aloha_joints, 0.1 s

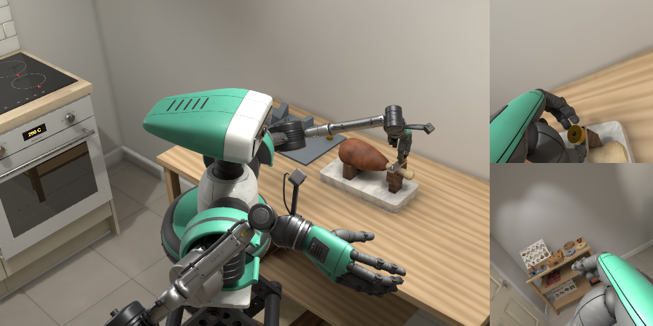R joints 89 123 -33 138 82 -66 119, 346 -399 534, 88 28 -37, 34 -94 8, 96, tips 15 -12 123, 21 106 124, 4 106 125, -13 107 122, -28 104 102. L joints 45 57 -26 92 26 -103 76, 520 486 155, 1 0 -100, -34 -94 0, 30, tips 15 -24 124, 24 -70 126, 6 -69 125, -10 -40 66, -21 -39 60. Torso joints 304. Base. Camera 213 -1267 1325, -10 82 -56, 100 7 -6
[0.779, 0.987, -0.452, 1.611, 0.460, -1.802, 1.328, 0.32, 0.015, -0.024, 0.124, 0.024, -0.070, 0.126, 0.006, -0.069, 0.125, -0.010, -0.040, 0.066, -0.021, -0.039, 0.060, 1.551, 2.145, -0.574, 2.405, 1.425, -1.144, 2.081, 1.00, 0.015, -0.012, 0.123, 0.021, 0.106, 0.124, 0.004, 0.106, 0.125, -0.013, 0.107, 0.122, -0.028, 0.104, 0.102, 0.304, 0.000, 0.000, 0.000]

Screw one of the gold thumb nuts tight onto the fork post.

[0.782, 0.985, -0.453, 1.607, 0.458, -1.804, 1.329, 0.21, 0.015, -0.029, 0.124, 0.024, -0.064, 0.126, 0.006, -0.064, 0.125, -0.010, -0.040, 0.066, -0.022, -0.040, 0.059, 1.551, 2.145, -0.574, 2.405, 1.425, -1.144, 2.081, 1.00, 0.015, -0.012, 0.123, 0.021, 0.106, 0.124, 0.004, 0.106, 0.125, -0.013, 0.107, 0.122, -0.028, 0.104, 0.102, 0.304, 0.000, 0.000, 0.000]
